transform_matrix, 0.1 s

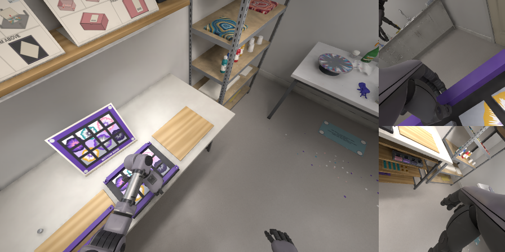R 213 -319 182, 0 -16 -99, 98 18 -3, 96, tips 15 -12 123, 26 105 124, 5 106 125, -16 106 122, -40 102 103. L 351 224 63, -1 -1 -100, 49 87 -1, 18, tips 15 -29 124, 22 -62 125, 5 -62 125, -12 -43 56, -28 -40 51. Base. Camera 228 14 956, 52 11 -85, 21 -98 0
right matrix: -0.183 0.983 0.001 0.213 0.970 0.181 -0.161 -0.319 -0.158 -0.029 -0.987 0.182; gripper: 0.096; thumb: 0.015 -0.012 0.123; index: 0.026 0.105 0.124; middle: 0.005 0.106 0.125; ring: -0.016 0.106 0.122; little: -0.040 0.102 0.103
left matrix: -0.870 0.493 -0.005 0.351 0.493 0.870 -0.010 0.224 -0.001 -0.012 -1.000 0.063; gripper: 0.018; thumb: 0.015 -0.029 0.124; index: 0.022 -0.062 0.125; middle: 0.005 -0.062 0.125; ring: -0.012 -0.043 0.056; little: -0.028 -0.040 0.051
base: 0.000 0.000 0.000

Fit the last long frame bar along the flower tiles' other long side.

left matrix: -0.870 0.493 -0.005 0.350 0.493 0.870 -0.010 0.224 0.000 -0.011 -1.000 0.059; gripper: 0.003; thumb: 0.019 -0.058 0.113; index: 0.021 -0.046 0.119; middle: 0.005 -0.049 0.118; ring: -0.012 -0.042 0.056
